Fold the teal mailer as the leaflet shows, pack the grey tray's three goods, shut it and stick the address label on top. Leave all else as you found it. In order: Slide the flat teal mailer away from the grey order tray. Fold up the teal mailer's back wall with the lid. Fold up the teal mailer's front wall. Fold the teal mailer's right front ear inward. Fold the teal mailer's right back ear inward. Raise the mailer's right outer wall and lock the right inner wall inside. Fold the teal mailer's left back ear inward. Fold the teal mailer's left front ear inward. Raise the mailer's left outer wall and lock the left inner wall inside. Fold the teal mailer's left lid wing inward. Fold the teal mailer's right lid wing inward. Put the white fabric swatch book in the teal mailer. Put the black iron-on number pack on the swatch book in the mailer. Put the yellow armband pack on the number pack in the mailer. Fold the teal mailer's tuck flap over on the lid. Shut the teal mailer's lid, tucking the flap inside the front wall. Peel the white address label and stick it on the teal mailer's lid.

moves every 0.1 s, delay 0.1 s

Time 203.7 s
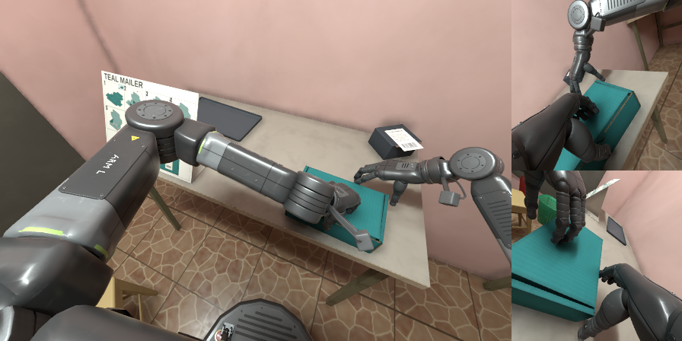C549 R590625337492600505422491561096t515490624i522603625m504603625r488604622l472602604e620596248 L554617312511599501419510442064t515492624i521414625m504411626r487414622l473412609e456559329 E514546

R505472512t500506501i499494501m500495500r500496500l500496502 L498513498m500502500e503504500
R504456510r500496500l500498501 L498510498
R507452502502503501500t500506501i499496500m500495500r500491500l500495503 L497503498t500495500i500506500m500505501r500505500l500505500
R512463492505508504500t500504500i500498499m500495500r500496500l500495502 L497492499m500511501
R518478483508513506500t500508500i500493500m500491500r500492500l500493503 L496484502498503501500t500491500i500510500m500512501r500510500l500509500
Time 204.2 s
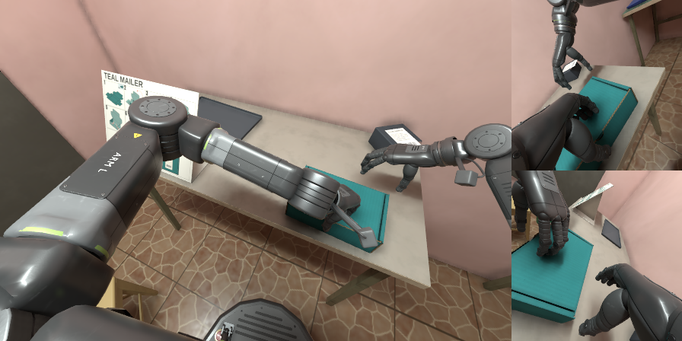C549 R592611341492600506422490562086t515496625i521596626m504598625r488599622l472599605e621591254 L554619312508600499418506443065t515492624i521415625m504410624r487414622l473413609e457558329 E514546

R520487477510516508500t500507500i500497500m500495500r500496500l500494503 L496478508499507500500t500491500i500505500m500511500r500505500l499504500
R520489475511517509500t500509500i500493500m500495500r500491500l500492502 L493479515500512500500t500490500i500505500r500505500l500504500
R520491475511517509500t500503500i500497500m500495500r500496500e513499444 L491482521501516500500t500497500i500505500m500505500r500505500l500504500
R520492477510517509500t500506500i500492500m500490500r500492500l500496500 L489485525501519500500t500497500m500505500r500505500l500504500
R519492478510516508500t500501500i500500499m500499500r500496500l500501499 L489487526502520499500t500497500i500504500m500505500r500505500l500504500e480482499
